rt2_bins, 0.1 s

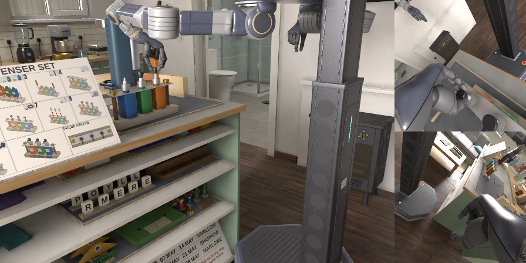R 269 -438 1094, 0 0 -100, -4 100 0, 18, tips 15 24 124, 15 70 126, 7 43 74, -10 40 66, -21 39 59. L 454 335 1079, -2 -1 -100, 37 93 -2, 13, tips 16 -31 124, 24 -57 125, 6 -63 125, -10 -43 56, -22 -42 51. Base. Camera -574 1143 1247, 67 -67 -32, -71 -70 -3

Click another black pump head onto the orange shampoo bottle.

0 128 128 128 128 128 128 207 128 128 128 128 128 128 128 128 128 128 128 128 128 128 128 128 128 126 128 128 128 255 128 128 128 128 128 128 128 128 128 128 128 128 128 128 128 128 128 128
